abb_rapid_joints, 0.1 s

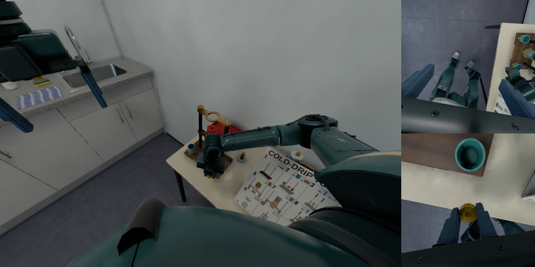R joints 62 43 -95 109 62 -75 105, 377 -160 103, 1 0 -100, -56 -83 -1, 27. L joints 122 40 -90 104 -61 103 -93, 389 152 514, 0 0 -100, 33 -94 0, 110. Torso joints 475. Base. Head -18 45. Camera 107 -26 666, 67 -22 -71, -32 -95 0
T_ROB_R: MoveAbsJ [62.2,43.0,-94.6,108.7,62.1,-74.8,104.7], vmax, fine, tool0;
T_ROB_R: g_MoveTo 26.9;
T_ROB_L: MoveAbsJ [121.8,40.2,-89.7,104.3,-60.9,103.3,-92.8], vmax, fine, tool0;
T_ROB_L: g_MoveTo 110.0;
Set_torso [475.2];
Set_base [0.0,0.0,0.0];
Set_head [-18.4,44.9];

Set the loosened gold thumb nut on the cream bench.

T_ROB_R: MoveAbsJ [59.7,42.0,-93.8,107.4,60.2,-74.4,112.6], vmax, fine, tool0;
T_ROB_R: g_MoveTo 0.0;
Set_base [0.1,0.2,0.0];
Set_head [-18.5,44.9];
